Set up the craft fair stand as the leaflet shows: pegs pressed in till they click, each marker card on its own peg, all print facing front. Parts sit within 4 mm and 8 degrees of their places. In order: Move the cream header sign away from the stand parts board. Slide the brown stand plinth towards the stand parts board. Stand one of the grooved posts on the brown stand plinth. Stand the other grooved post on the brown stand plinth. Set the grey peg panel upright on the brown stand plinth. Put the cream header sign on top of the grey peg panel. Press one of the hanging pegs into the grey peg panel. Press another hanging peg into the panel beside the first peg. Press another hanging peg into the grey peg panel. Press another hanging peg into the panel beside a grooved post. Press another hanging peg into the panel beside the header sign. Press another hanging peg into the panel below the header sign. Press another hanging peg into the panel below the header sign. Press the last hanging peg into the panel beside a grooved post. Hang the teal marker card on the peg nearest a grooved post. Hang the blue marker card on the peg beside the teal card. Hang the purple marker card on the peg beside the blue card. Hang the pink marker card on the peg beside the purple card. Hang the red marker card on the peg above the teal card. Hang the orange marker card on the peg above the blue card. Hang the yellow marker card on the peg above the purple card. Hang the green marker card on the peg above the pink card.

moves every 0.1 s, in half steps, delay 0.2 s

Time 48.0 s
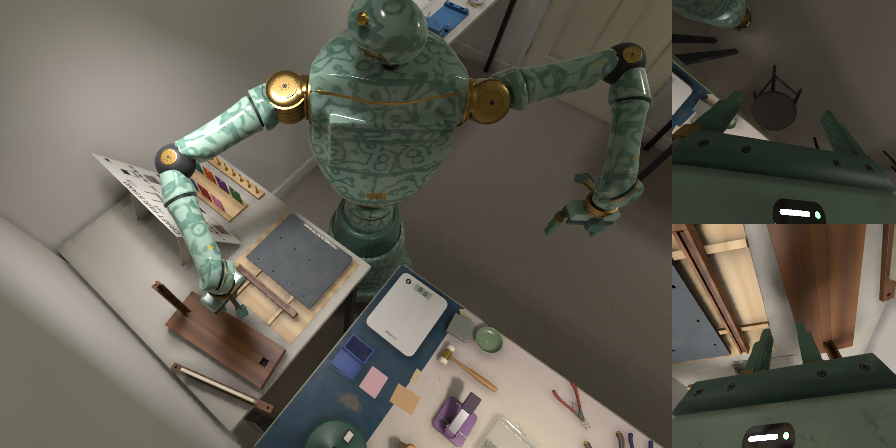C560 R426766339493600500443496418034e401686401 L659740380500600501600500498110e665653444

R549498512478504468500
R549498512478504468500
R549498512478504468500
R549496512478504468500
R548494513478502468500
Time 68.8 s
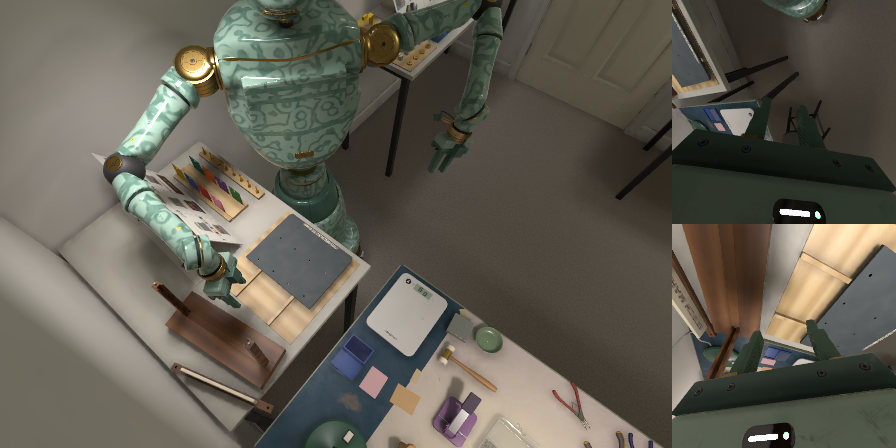C560 R441759342521597493500507600061e376694394 L570752439464588470582545535036e600659512

R560528518500472522500 L412524474480488528500
R544522516498472522500 L410522476480488528500
R528516516496472520500 L416520476480486526500
R514508514496476516500 L432516482484488524500
R502506512496482512500 L444508488486494520500
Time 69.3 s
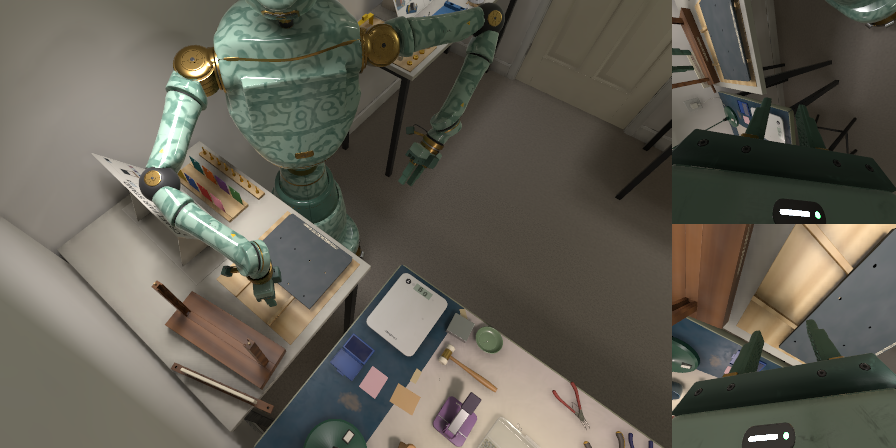C560 R456766346504600497476504597061e395694388 L549758433450572452566568533036e604671504

R498504510496484510500 L454508490488494516500
R496502510496482510500 L456510490490492514500
R492500514494478512500 L446512486486490520500
R484498516492474514500 L434512486482490526500e496562462
R480498518492470516500 L428510486480490528500
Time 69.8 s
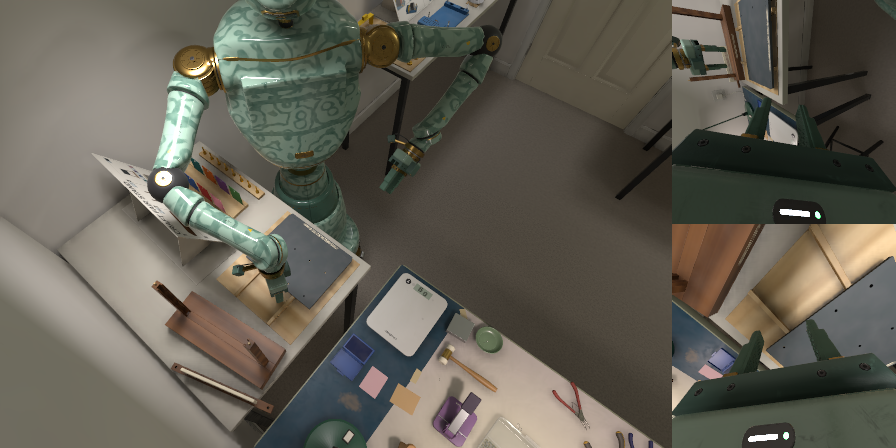C560 R456767349494599492458505591061e398692387 L535761429443556440550582529036e604683498

R478498516492468518500 L434508488480492528500
R480500516492468518500e496478496 L440506494482492530500
R482500516492470516500e498478496 L444502496480494530500
R482508516492472516500 L446500498480494530500
R484518514492476514500 L448502498480494530500
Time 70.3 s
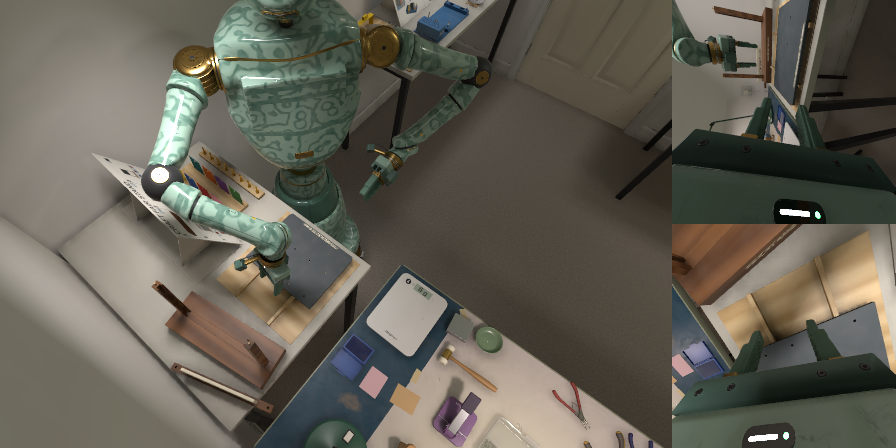C560 R451767353483596480433504574061e396687386 L517763426437528427524596516036e599702488

R490526510496486508500 L450512490484496526500
R496528504498494504500 L452520484486496520500
R498522502 L464522482492498512500
R498512500 L480520484
R500506500500500500500 L490514488
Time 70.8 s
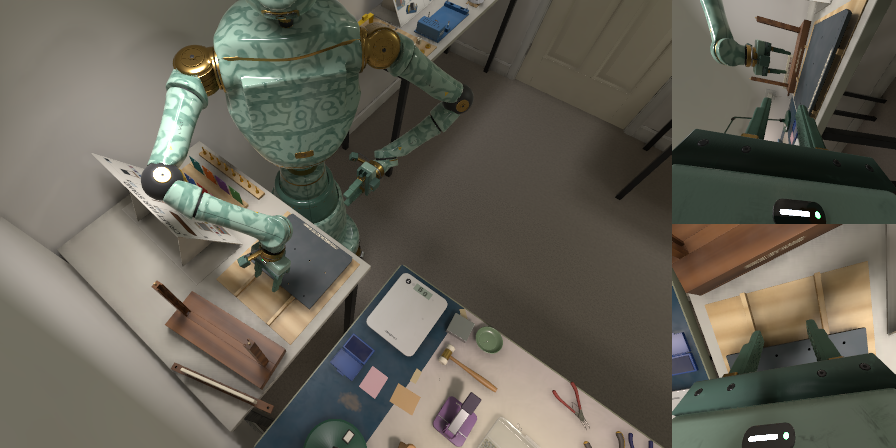C560 R449773356478594473423501563061e397689386 L503766423436501423501600500036e589719482

L494508494
R500500502 L498506496
hold
L498500500
hold
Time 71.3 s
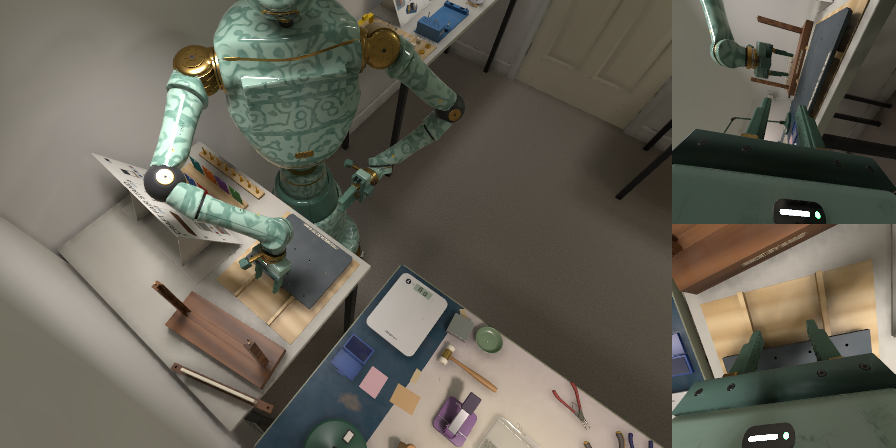C560 R449774356478594472423501563061e397689386 L501769421436500423500600500036e587721481

hold
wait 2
R500526500
R502550502
R502560504502498500500
R504558504
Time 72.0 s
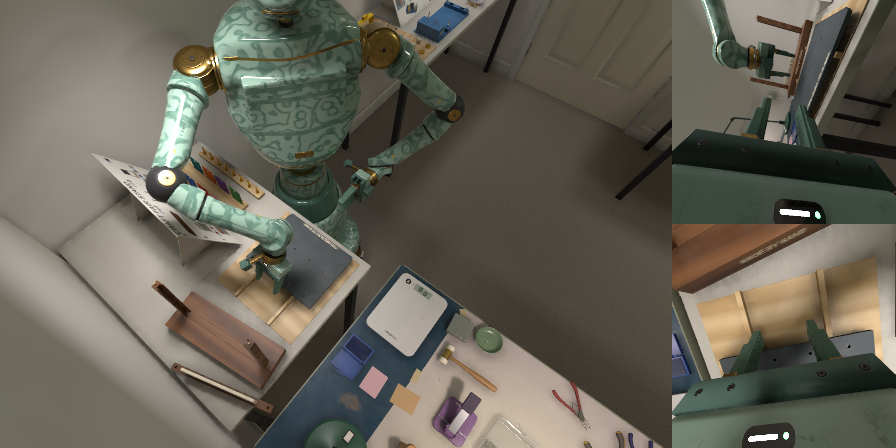C560 R449780356478594473423501564061e398693387 L501769421436500423500600500036e587721481

R510538512
R518514522
R528502534
R534500542
R538500548e534492494
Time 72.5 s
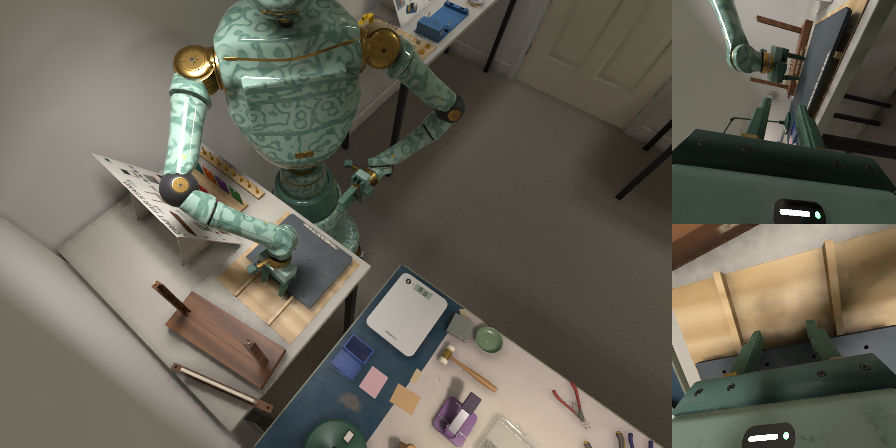C560 R453788360479594473422500563061e403699389 L501769421436500423500600500036e587721481

R536500546e540486492
R534500542e534496498
R530498536
R514480520
R500460502
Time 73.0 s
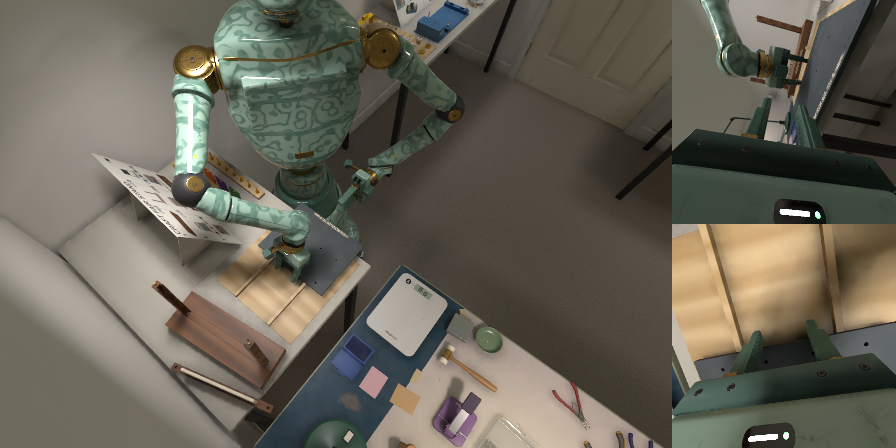C560 R462788372479594473422500563061e411698388 L501769421436500423500600500036e587721481

R494444492
R492438490
R494436494
R496440498
R500450498
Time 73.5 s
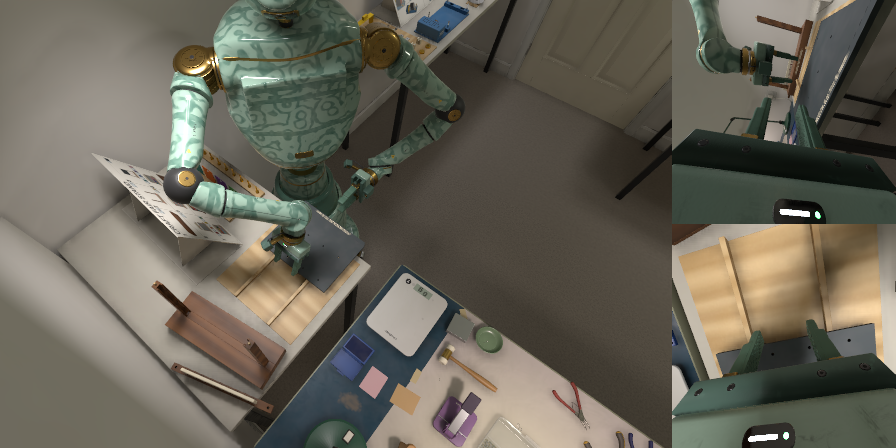C560 R461772371479594473422501563061e407688385 L501769421436500423500600500036e587721481

R500464498
R500480500
hold
hold
hold
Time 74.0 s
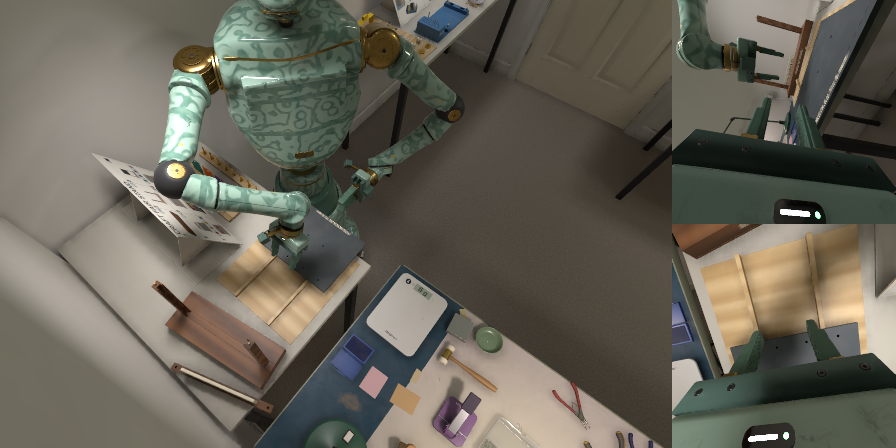C560 R461766370479594473422500563061e406683384 L501769421436500423500600500036e587721481

R498474496500490496476 L498522498
R498444492502480492500 L496546496
R498422488502474488500 L496556496500498500500
R500412488502470486500 L494558494
R500406488502468486500 L490552486500498500500
R500404486502466486500 L482542478
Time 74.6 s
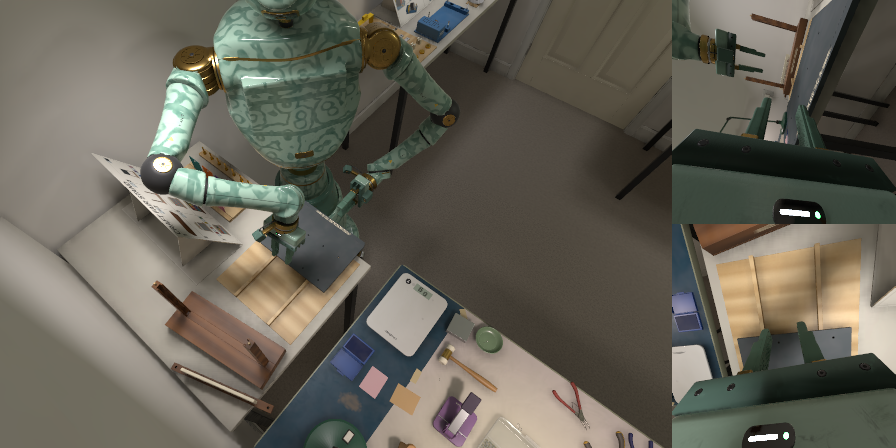C560 R460753368489595471414505550037e396674384 L501779420437500423500600500036e581727478

R500406486504466486500 L474524470
R500406488504468486500 L470508464
R500404488502468486500 L470500464
R500404488502468486500 L476498470
R500404488502468486500 L486498482
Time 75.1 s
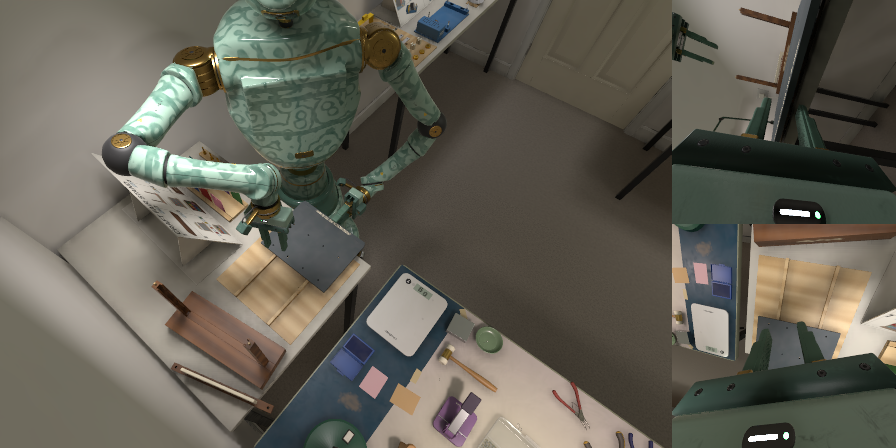C560 R460725364512596474403517518037e381662389 L494786411437500422500600500036e573733473

R500404488502466484500e468466522 Le498502496
R500404488504466484500
R498402488504466486500
R498404488502468486500
R498404490502468486500
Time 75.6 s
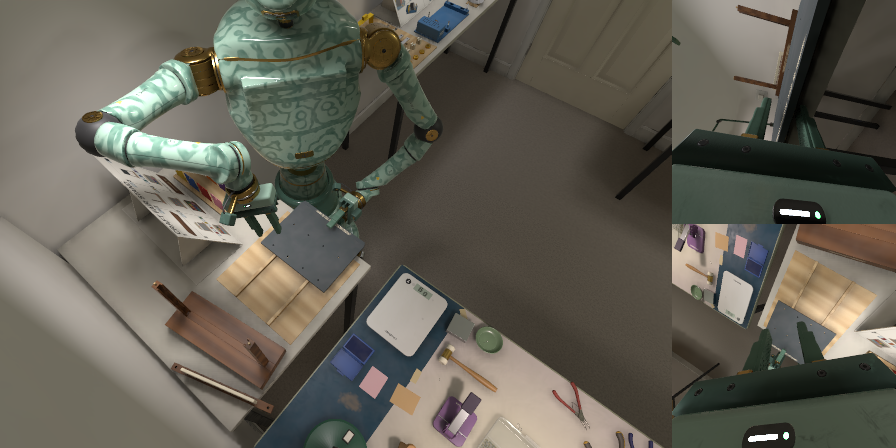C560 R460698361532593483405530489037e373654394 L492786409437500422500600500036e572734472

R498404490502466486500
R498404490502466484500
R498410492502468486500
R498416492500472488500
R498432494500478490500
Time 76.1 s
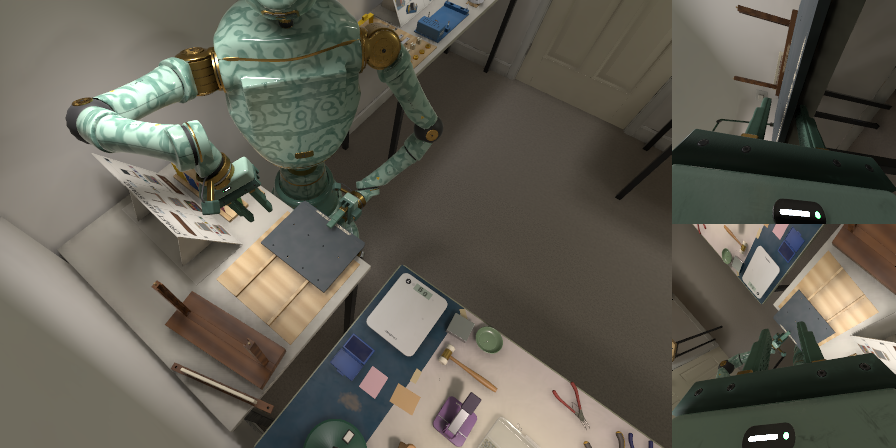C560 R459675358546589496416542464037e374647396 L492786409437500422500600500036e572734472

R500452496500484492500
R500476498500492496500
hold
hold
hold
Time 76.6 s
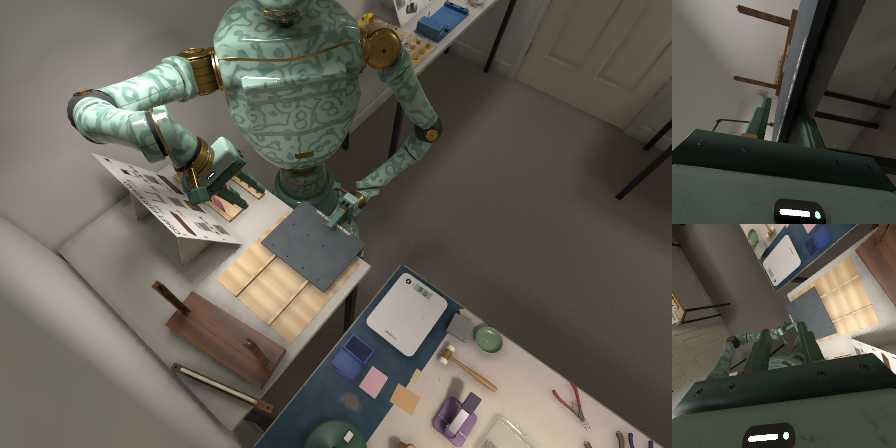C560 R459662357552586504426547452037e377644396 L492786409437500422500600500036e572734472

L500500500500500500464
hold
hold
hold
hold
hold
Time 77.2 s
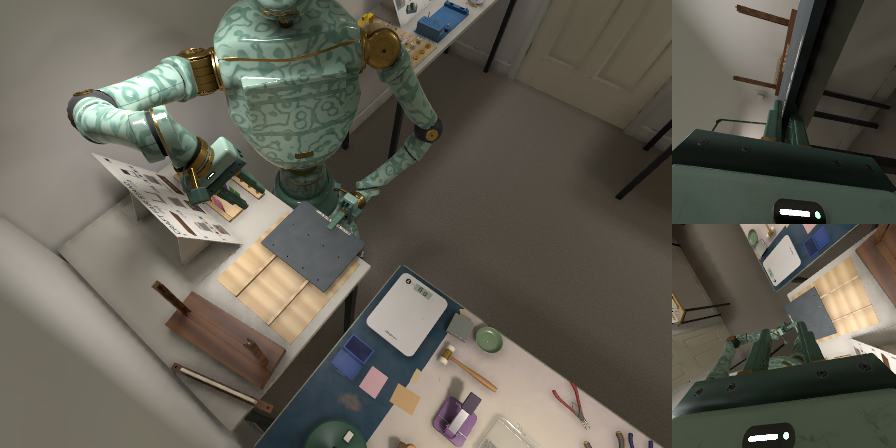C560 R459662357552586504425547453037e377644396 L492786409437501422500600500008e572734472

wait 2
L500488502
L500472502e514488498
L500448500
L498422498496502504500
L496404490490504510500
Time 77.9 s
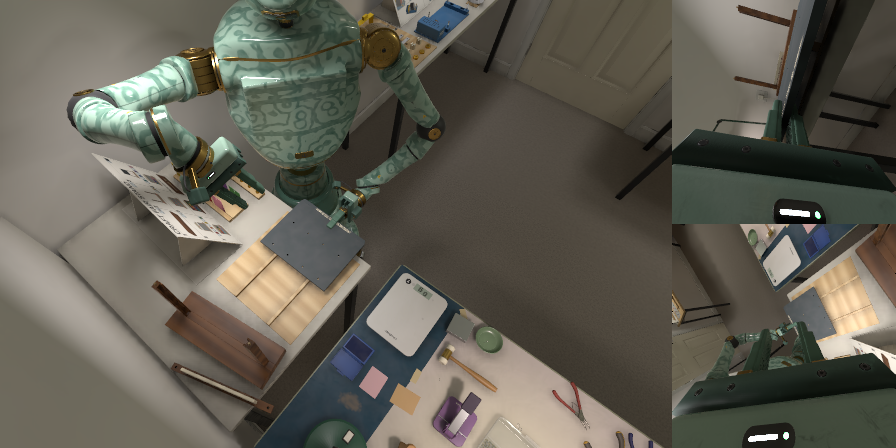C560 R459662357552586504425547453037e377644396 L492779409437501422501600501008e575731472

L492400476482506518500
L488406464476508524500
L486416460474510528500
L488426460474510530500
L490428460476508530500
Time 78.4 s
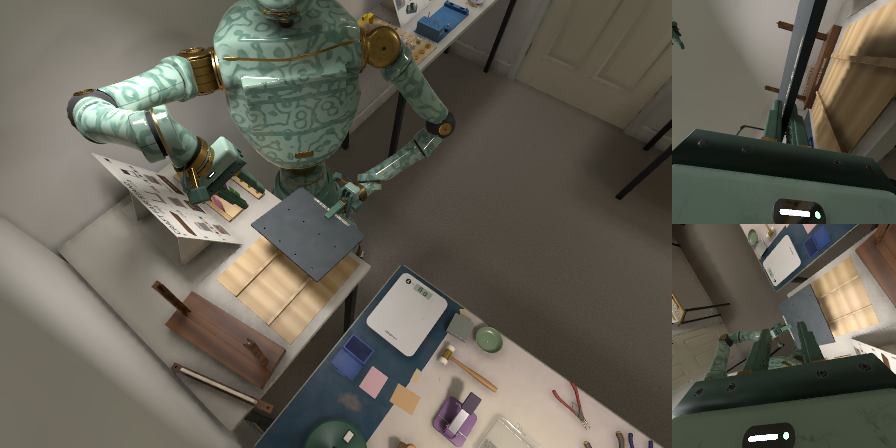C560 R459662357552586504425547453037e377644396 L490757402434479428484598486008e579727467

L490428460476508528500e476500452
L490426460474508528500
L490428462474510528500
L490428462476510528500
L492430464476508528500
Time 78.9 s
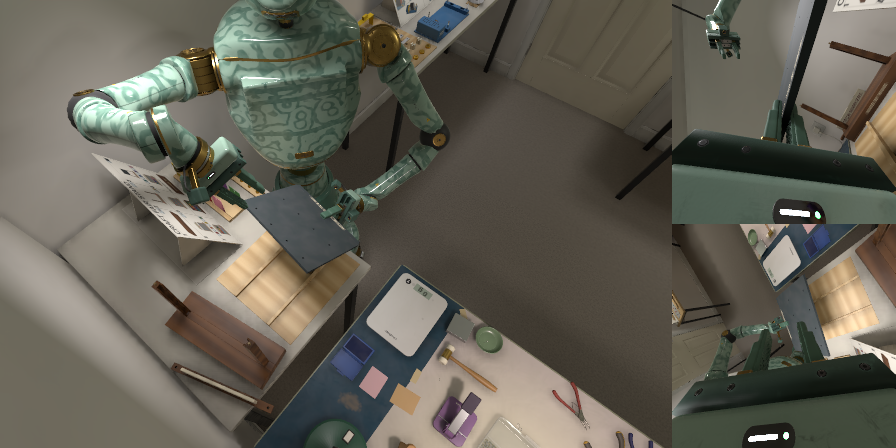C560 R459662357552586504425547453037e377644396 L487738391438446443457584467008e572727455

L492430464476508528500
L492430464476508528500
L494430462476508528500
L492430464476508526500
L488426466480508524500
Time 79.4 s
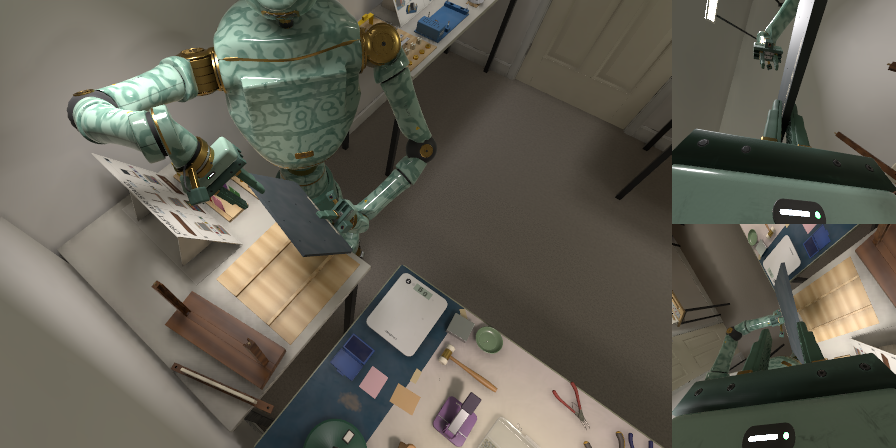C560 R459662357552586503425547453037e377644396 L485717380452419466433559454008e559727443

L486434472486506518500
L486452482494502508500
R500498502 L490468490498500504500
L494480496
L496488500
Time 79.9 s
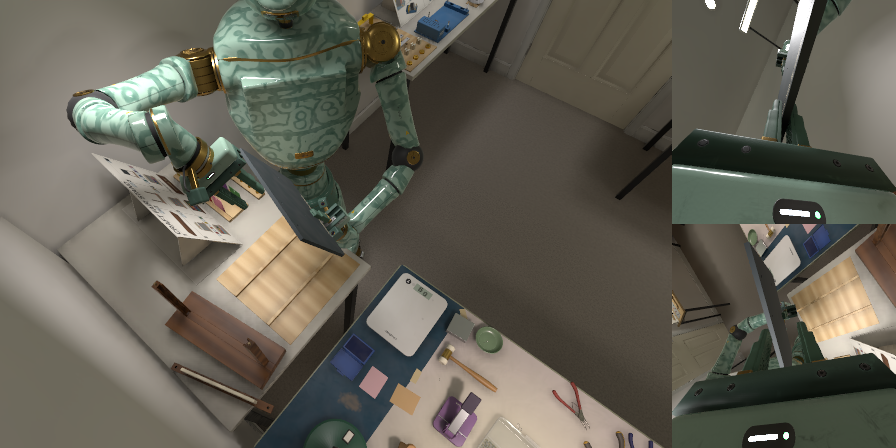C560 R459662357552586504425547453037e377644396 L482705374460412475426547452008e550725435

L498492500
Le500492494
hold
hold
L498498502
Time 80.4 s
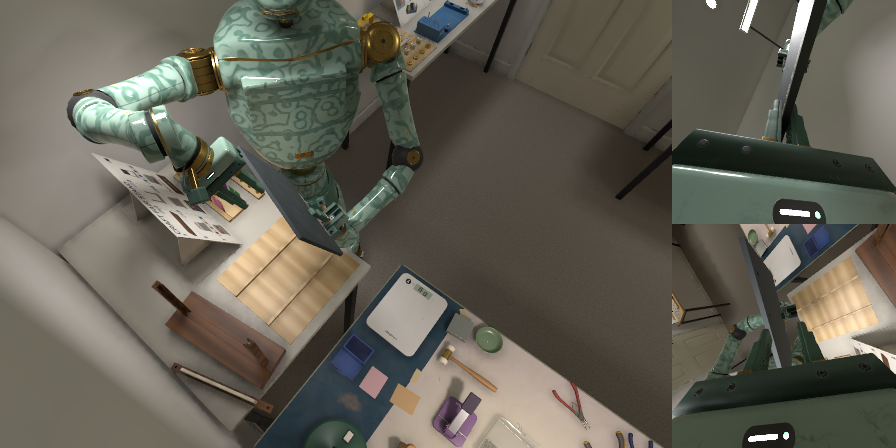C560 R459662357552586504425547453037e377644396 L481704373460412475426547452008e550723434

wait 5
R500498502 L500496502
hold
L500496502
hold
hold
R514498514500498500500
R528500524
R532508526498498500500
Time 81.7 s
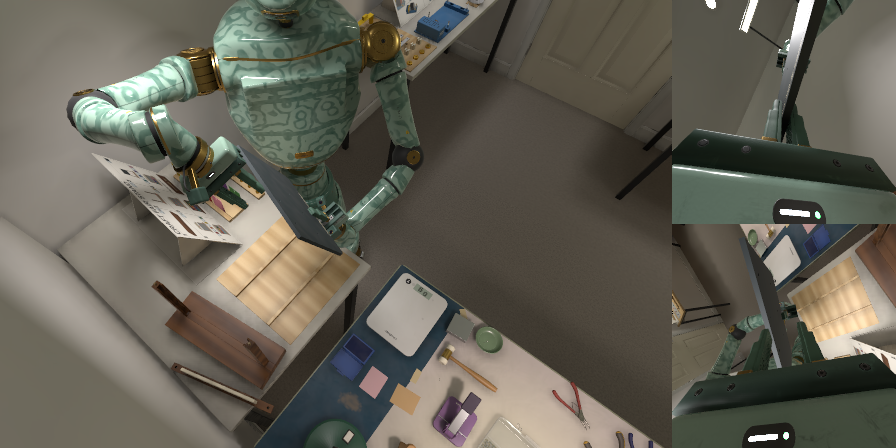C560 R460662358552586504426547452037e377644396 L481703374460412475426547452008e550723434

R530518522
R524528518
R518534514
R514534512
R512528510
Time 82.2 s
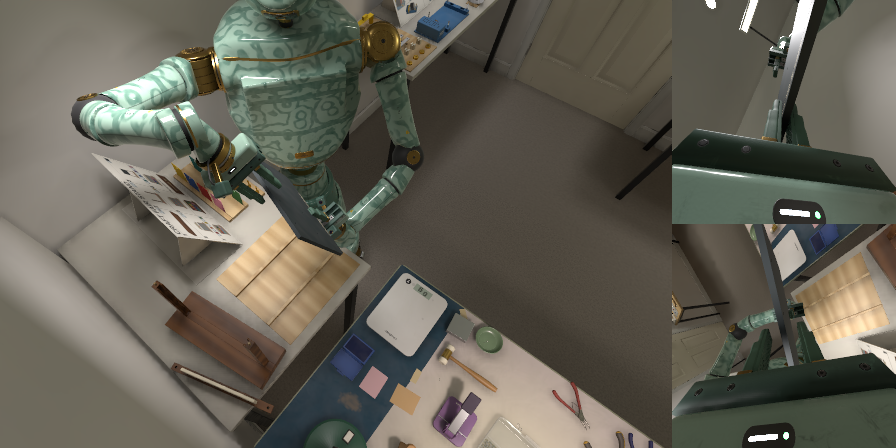C560 R467668363552586504426546451037e378646394 L481703374460412475426547452008e550723434

R508516506
hold
hold
hold
R500498502500500500464
hold
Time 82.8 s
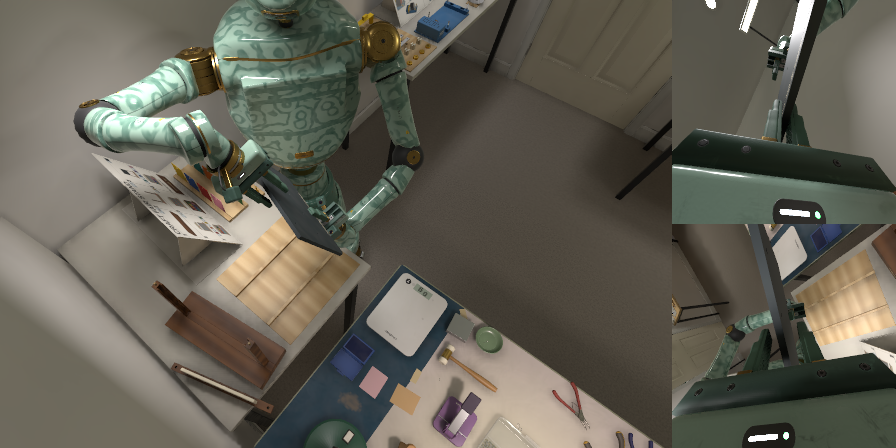C560 R469672364552586504426547451037e378648393 L481703374460412475426547452008e550723434

hold
hold
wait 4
L500498502498500500528
hold
R500498502500500500500
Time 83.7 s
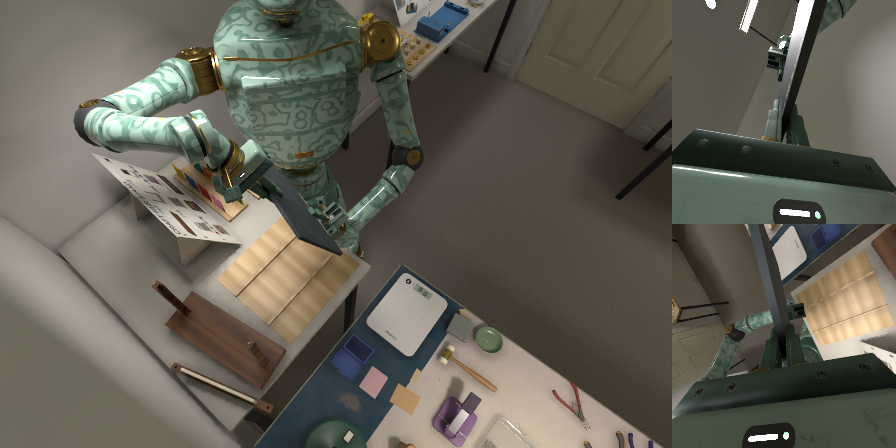C560 R469672364551586503426546451008e378648393 L481703374460412475426547452034e550723434

L500500502
hold
hold
R492484498 L504508504
R480462490500498500500 L512526508
R466458478496494504500 L518540514
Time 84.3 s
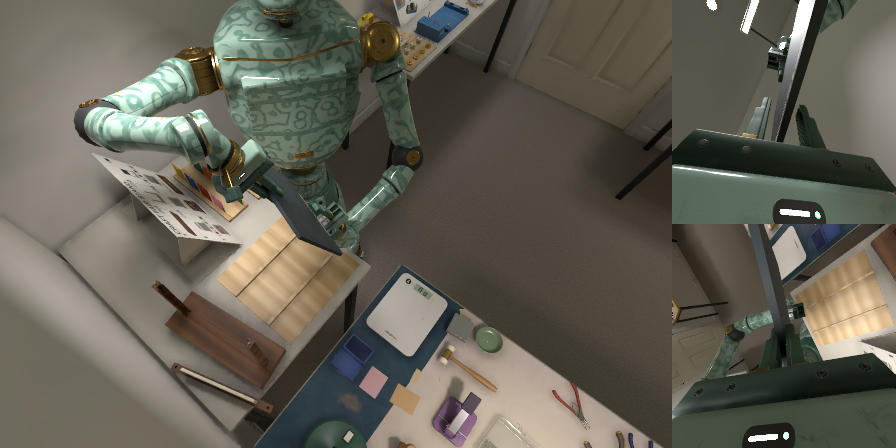C560 R468671364551586503426546451008e378648394 L481704374460412476426547452036e550724434

R450474466488486510500 L522548516
R442496456484480514500 L520544512
R440512454482476516500 L514530508
R442520456482476518500 L508518506
R442522456482476518500 L506510504
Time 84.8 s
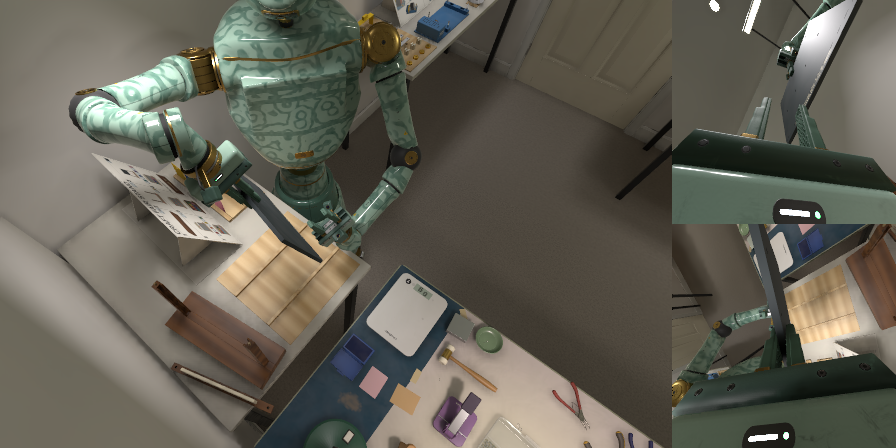C560 R454668353540592500431530434008e378643396 L487715377460412476426547452036e549727437

R444522458482476518500 L502504504
R444524456480476518500 L500502502
R440524452482478516500 L500500502
R436524448484480516500
R438524446486484512500
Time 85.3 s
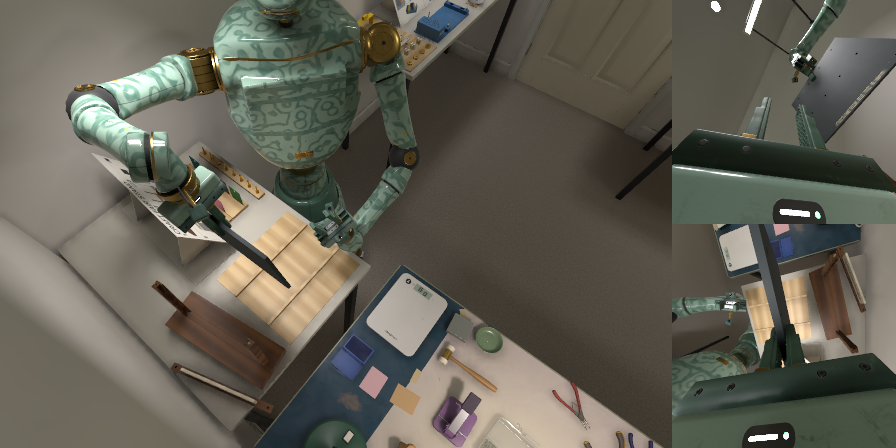C560 R440674342527596493443509418008e377642397 L487717377460412476426547452036e549728438

R442522446492490508500
R452516452496494504500
R468510466
R480506482
R490502492
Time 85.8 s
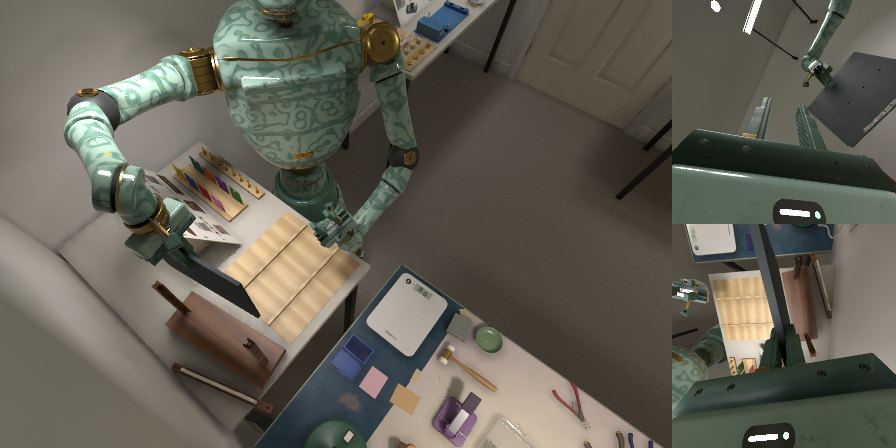C560 R426680328521597488451500413008e377644395 L487717377460412476426547452036e549728438

R494498496
R498498498
R500498500
hold
hold
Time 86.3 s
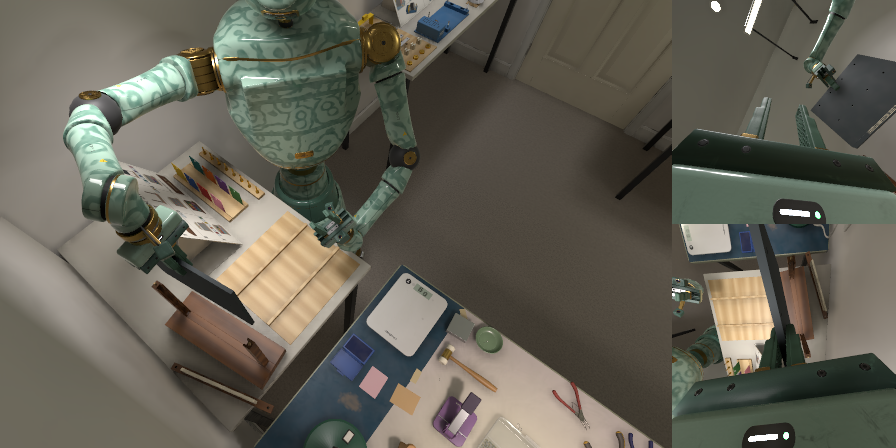C560 R425681327521597488451500413008e378644395 L487717377460412476426547452036e549728438

hold
R492498486
R486500472498502502500
R484502466
R484504466
R488508478
R494512490
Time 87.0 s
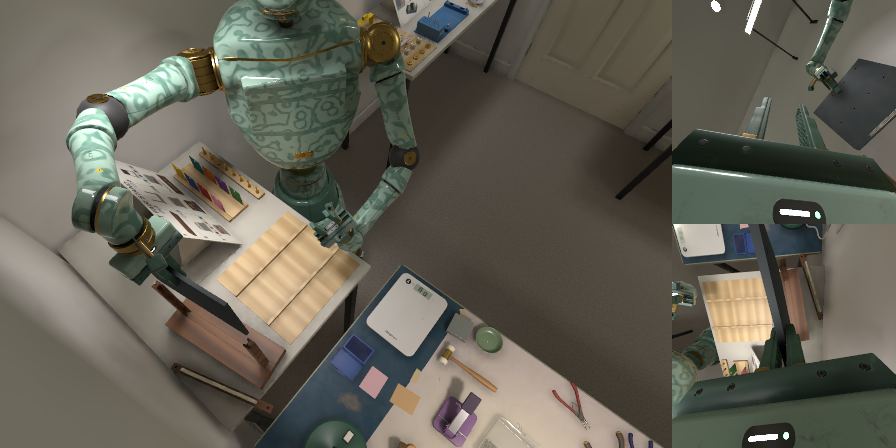C560 R422682320521597488450500413008e384645392 L487717377460412476426547452036e549728438

R498512498
R498512502
R500510502
R500510502
R500512502
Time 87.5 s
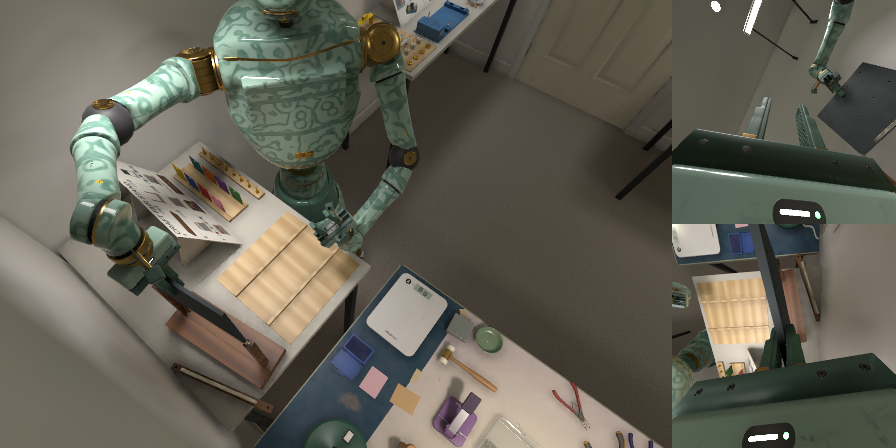C560 R421686318520597487450499413008e383647392 L487717377460412476426547452036e549728438

R500510502
R500504502
R500500502
hold
hold
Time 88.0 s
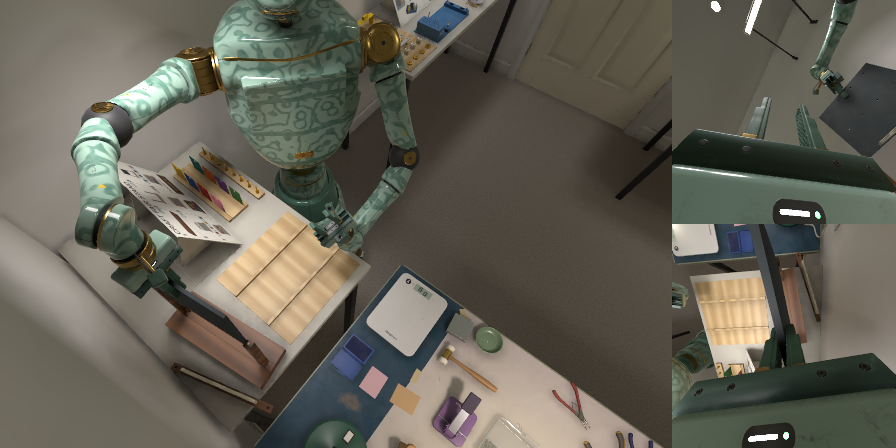C560 R421688318520597487450499413008e383648392 L487717377460412476426547452036e549728438

R500526502
R500558502
R498580502
R498586502
R498590502
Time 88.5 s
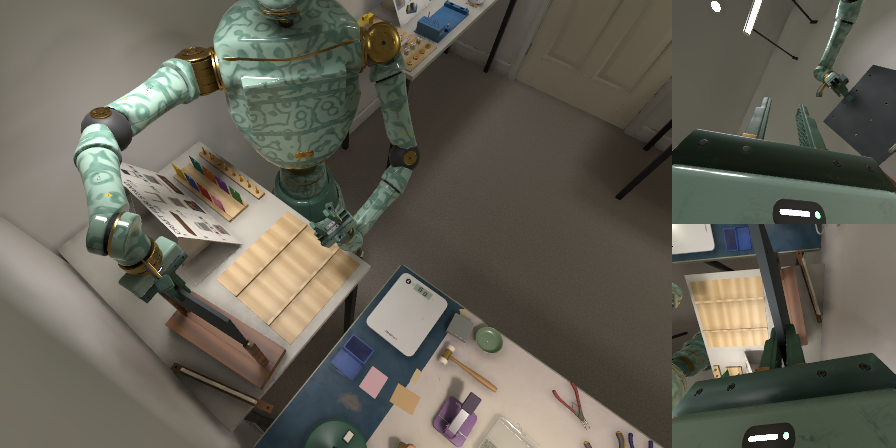C560 R421699318520597487450499413008e379654391 L487717377460412476426547452036e549728438

R500590502
R500592502
R498590500
R498584500
R498574502500502502500
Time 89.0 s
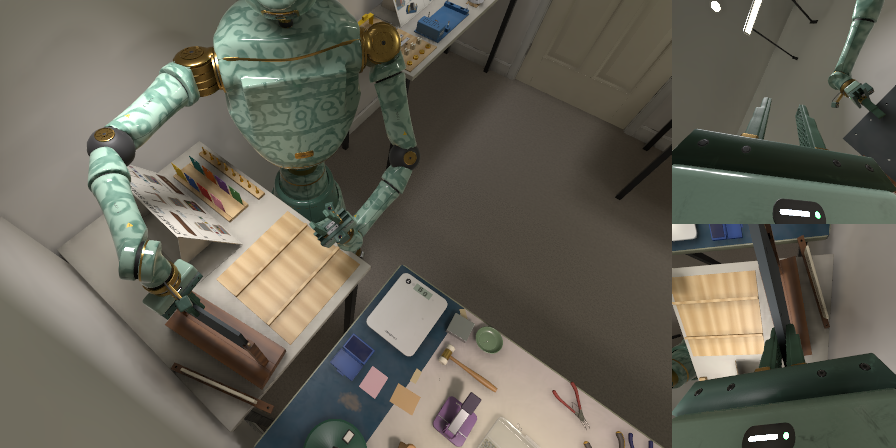C560 R421727318521597488450500413008e377667390 L487717377460412476426547452036e549728438

R498556502
R498536500
R498518500
hold
hold
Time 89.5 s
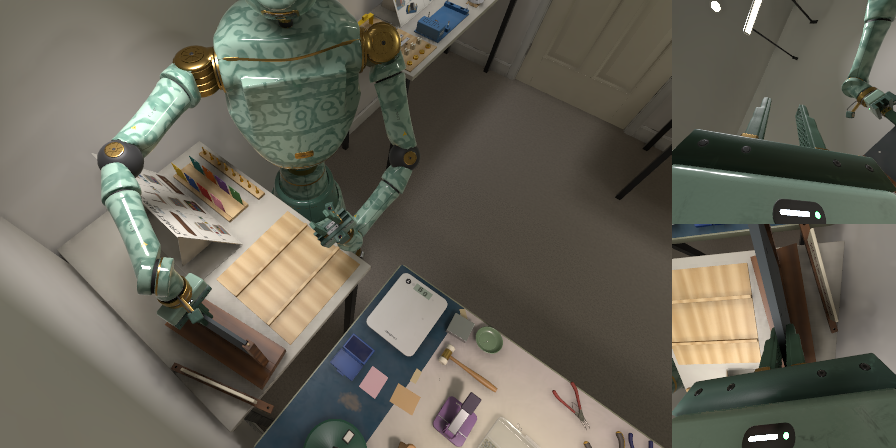C560 R421739318521597488450500413008e378674390 L487717377460412476426547452036e549728438

R500498500498500502528 L512490508502494502500
L520482516502490504500
L516486514
R500494502
R498472500
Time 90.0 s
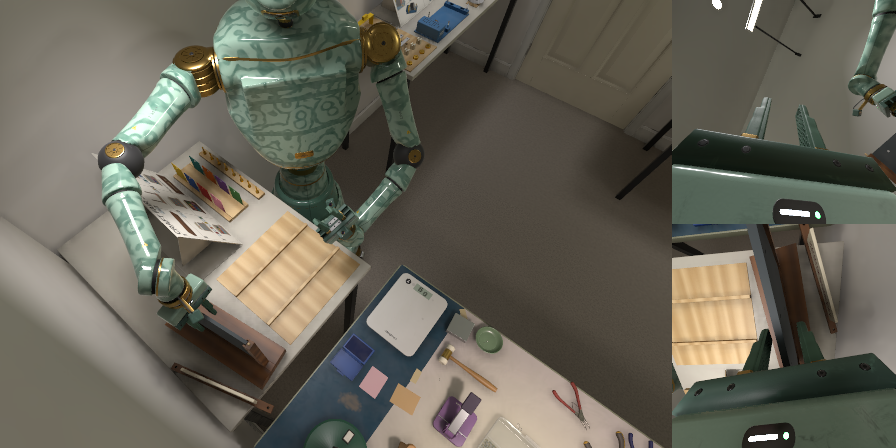C560 R421739318520597487450499413036e378674390 L490714380463411473427546449036e553728441

R500448502
R502432514496498502500
R502436526490496506500
R502466544484494512500e452468528
R504498556480490514500
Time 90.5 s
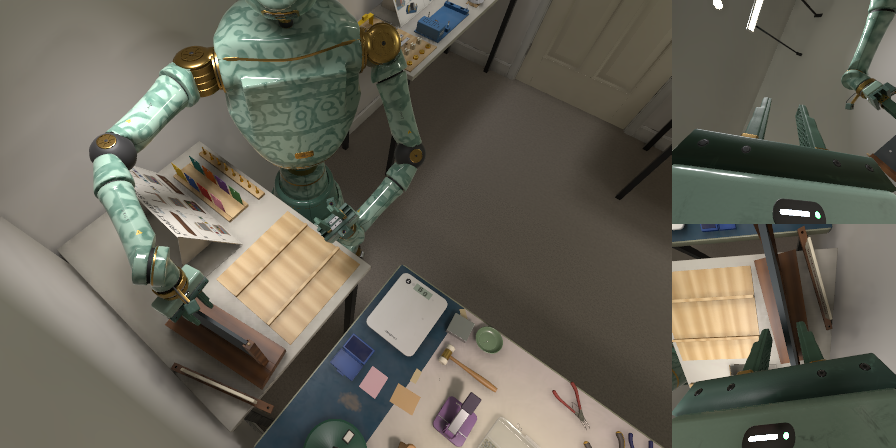C560 R421726320518597483451494413036e373667392 L490714379463411473427546449036e553728440

R504510552482490512500
R504508538486492508500 L500498500500498500500
R502504520
R502500508
R500500502500500502500
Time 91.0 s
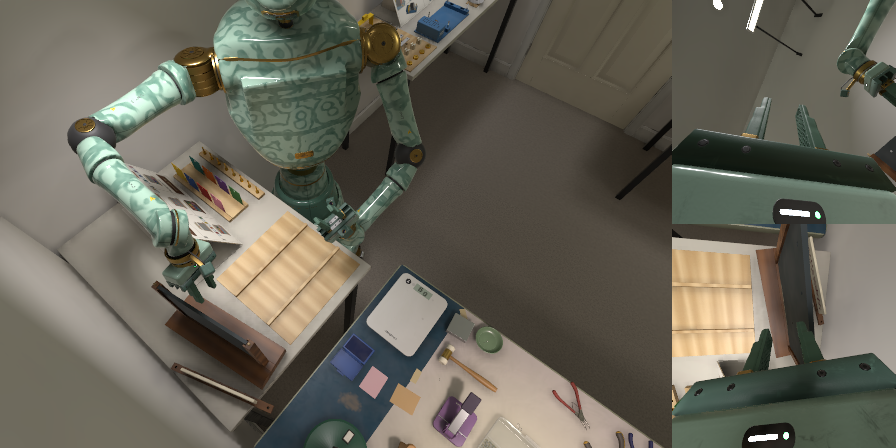C560 R422726331511595470459477412036e363665398 L490714379463411473427546449036e553729440

hold
hold
hold
B501500502
B504502504
L502500500 B508504507
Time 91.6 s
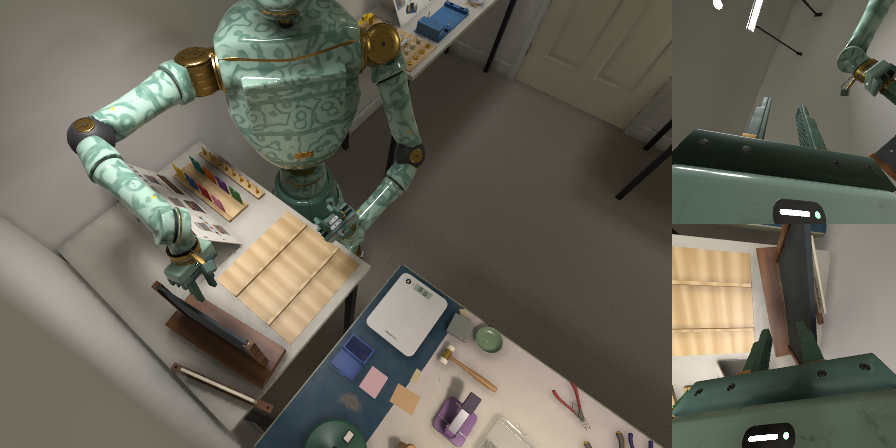C560 R422726331510595470459477412036e364664398 L490714379463411473427546449036e554729441

B511505511
B514506514
B517508516
B519509518
B521510520
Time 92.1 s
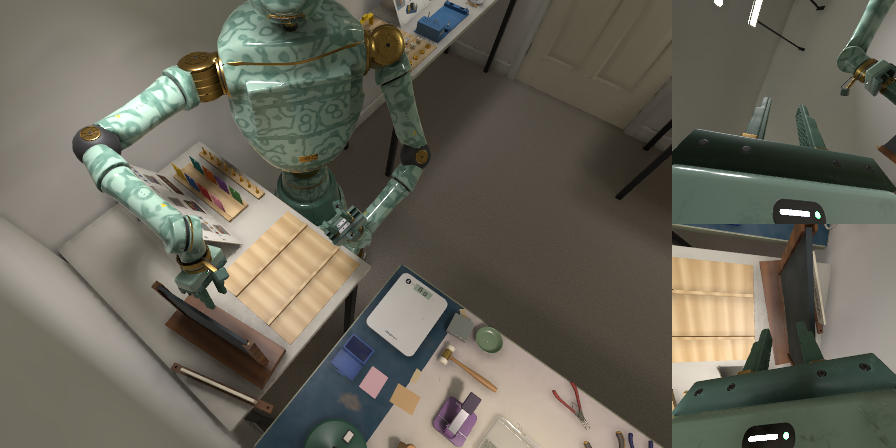C560 R431726325512595471462477410036e372664388 L498714376464411471429546446036e560729439

B523511522
B525511524
B526512525
B526513526
B527513526
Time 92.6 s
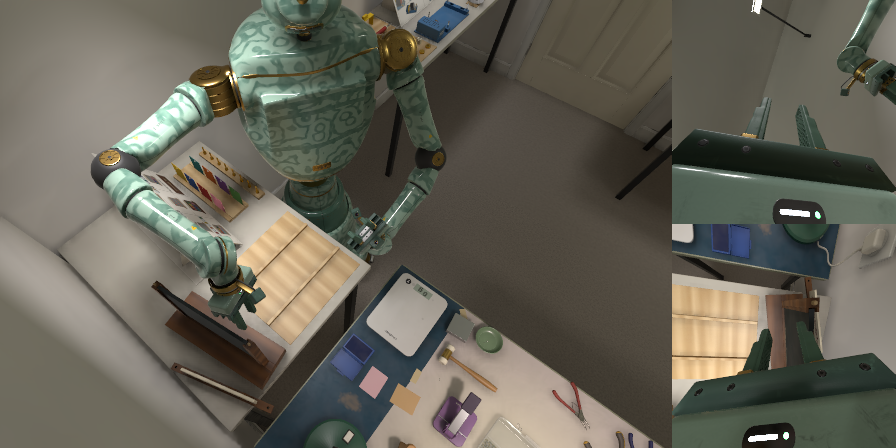C560 R453726312514595472470477408036e390664369 L515714368467411469434546440036e572729436

B527513526
B526513525
B526512525
B525511524
B523511522
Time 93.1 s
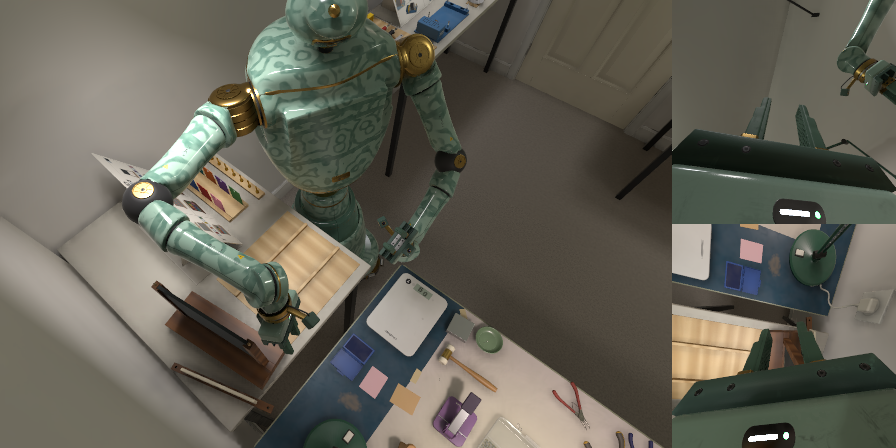C560 R483726298517595473480477405036e411664351 L539714361470411465441546434036e587729434

B521510520
B519509518
B516507516
B513506513
B510505509
